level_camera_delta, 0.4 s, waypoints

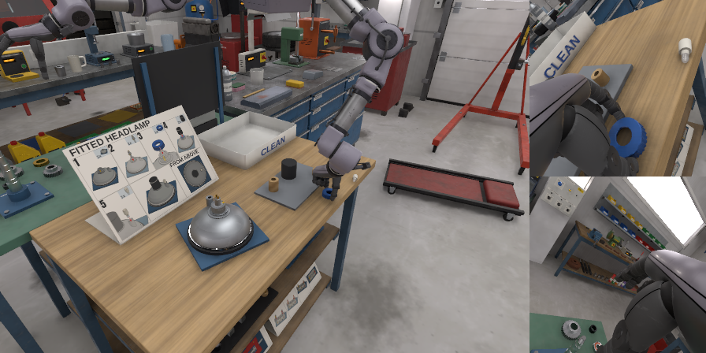R -680 207 891, -39 90 -18, -82 -43 -36, 96, tips 15 -12 123, 26 105 124, 5 106 125, -16 106 122, -40 102 103. L 218 633 892, 0 100 0, 27 0 -96, 31, tips 15 -13 124, 23 -75 126, 5 -43 74, -11 -40 66, -27 -37 59. Base. Camera 649, 0 54 84, 100 1 0

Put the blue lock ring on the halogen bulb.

L500500500500500500483t501487499i499512498m500500497r500500497l500500498
